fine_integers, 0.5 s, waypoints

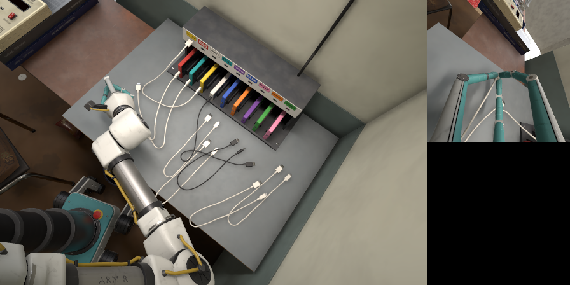R 501 -56 55, 53 64 -55, 85 -41 34, 5, tips 0 -9 199, 6 3 198, -8 6 198. Base. Camera 180 -464 841, 32 3 -95, 33 -94 8
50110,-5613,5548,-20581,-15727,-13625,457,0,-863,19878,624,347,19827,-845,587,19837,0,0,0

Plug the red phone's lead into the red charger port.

50143,-17114,11993,-19957,-9845,-14780,0,-50,-321,19697,628,239,19827,-245,-111,19542,1,-2,3
